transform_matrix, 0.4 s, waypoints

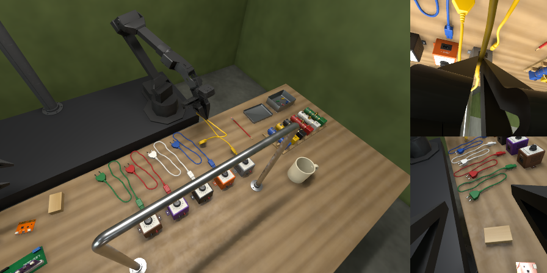R 246 -118 216, 20 88 -43, 98 -18 8, 66. L 303 547 154, 59 11 -80, -7 99 9, 4. Camera 763 170 782, -47 40 -79, 56 82 8
right matrix: 0.002 0.980 0.200 0.246 0.434 -0.181 0.883 -0.118 0.901 0.085 -0.425 0.216; gripper: 0.066
left matrix: -0.805 -0.073 0.588 0.303 -0.006 0.993 0.114 0.547 -0.593 0.088 -0.801 0.154; gripper: 0.004

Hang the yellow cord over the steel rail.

left matrix: -0.602 -0.059 0.796 0.346 0.081 0.988 0.134 0.534 -0.795 0.145 -0.590 0.291; gripper: 0.000
